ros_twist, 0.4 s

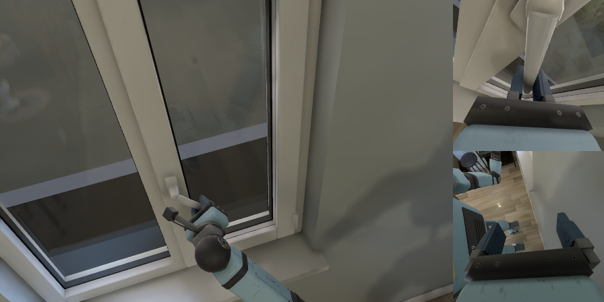R 410 -73 1503, 15 75 -64, 99 -15 6, 94. L 578 749 1246, 96 -6 -27, 10 -82 56, 20. Camera -4 786 1992, 70 -14 -70, -28 -95 -9

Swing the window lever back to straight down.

right_twist: {linear: {x: 0.000, y: 0.000, z: 0.000}, angular: {x: 0.00, y: 0.00, z: 0.00}}
right_gripper: {position: 0.094}
left_twist: {linear: {x: 0.001, y: 0.060, z: -0.024}, angular: {x: 0.72, y: 0.00, z: 0.00}}
left_gripper: {position: 0.000}
